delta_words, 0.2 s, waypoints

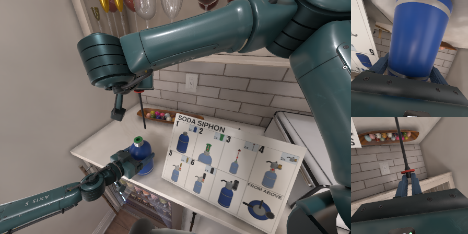R -121 127 373, -11 45 89, -99 -5 -9, 11. L -145 421 351, 52 21 83, -85 -1 53, 90. Base. Camera 527, 0 56 83, 100 0 0

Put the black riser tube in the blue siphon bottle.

R left 24 near 29 tipaway 3 ccw 6 tipright 1 close 11 L right 0 tipaway 0 close 15 B500500500
